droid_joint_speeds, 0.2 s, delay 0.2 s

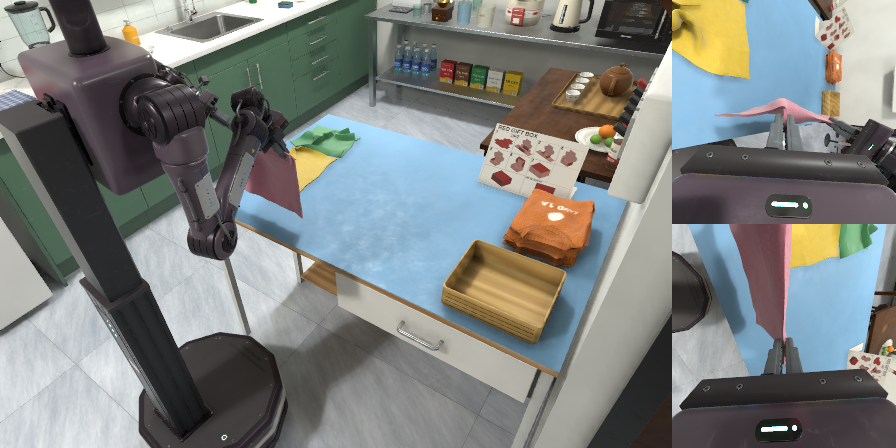R joints -4 5 -19 133 -23 -104 -49, 424 -109 1084, 44 0 -90, 90 0 44, 4. L joints -3 45 1 131 -69 -16 126, 423 123 1102, 43 -64 -64, 0 -71 71, 3. Torso joints 872. Base. Camera -306 -1004 1739, 56 54 -63, 66 -75 -6

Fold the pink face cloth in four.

[-0.01, -0.01, 0.02, 0.00, 0.00, 0.01, -0.02, 1.00, 0.02, 0.00, -0.02, 0.00, 0.00, -0.01, 0.01, 1.00, 0.000, -0.163, 0.198, 0.09]
